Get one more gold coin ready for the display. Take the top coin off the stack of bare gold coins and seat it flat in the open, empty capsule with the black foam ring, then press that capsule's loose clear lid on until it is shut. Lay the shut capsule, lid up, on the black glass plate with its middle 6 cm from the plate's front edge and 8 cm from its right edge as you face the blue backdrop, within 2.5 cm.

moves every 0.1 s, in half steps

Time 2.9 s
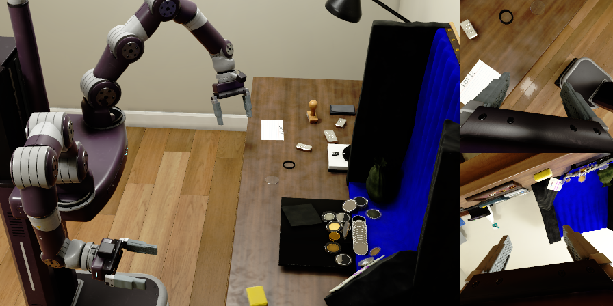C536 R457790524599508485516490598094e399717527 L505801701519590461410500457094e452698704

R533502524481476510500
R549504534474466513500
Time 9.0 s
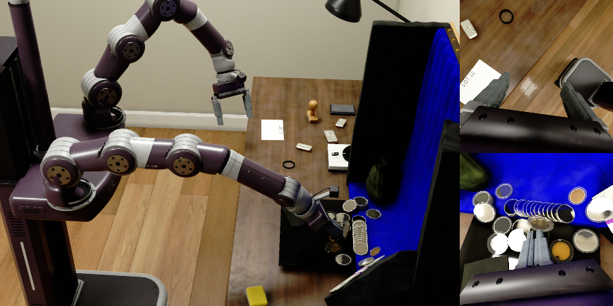C536 R578816585565574516524500403004e475747580 L505801702519590461410500457094e451698704

R498502498
R496504501
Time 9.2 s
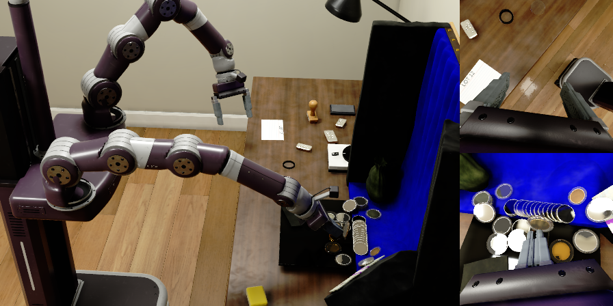C536 R578816585566574516524500403004e475747579 L505801702519590461410500457094e451698704

R496498499
hold
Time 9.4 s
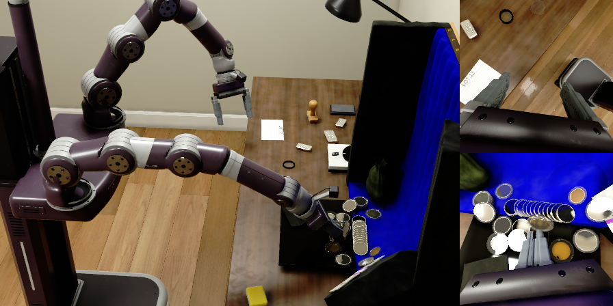C536 R578816585566574516524500403004e475747580 L505801702519590461410500457094e452698704

R498498498
hold
hold
